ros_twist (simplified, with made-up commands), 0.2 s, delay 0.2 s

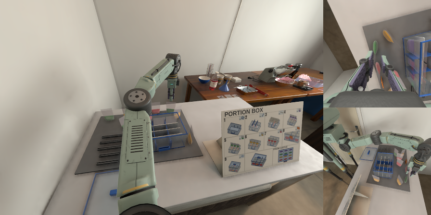R 818 -308 147, -1 0 -100, -91 42 1, 20. Base. Camera 238 -30 542, 75 -27 -60, -34 -94 0

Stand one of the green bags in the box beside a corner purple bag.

twist: {linear: {x: 0.000, y: 0.000, z: 0.000}, angular: {x: 0.00, y: 0.00, z: 0.00}}
gripper: {position: 0.020}
cmd_vel: {linear: {x: 0.000, y: 0.000}, angular: {z: 0.00}}
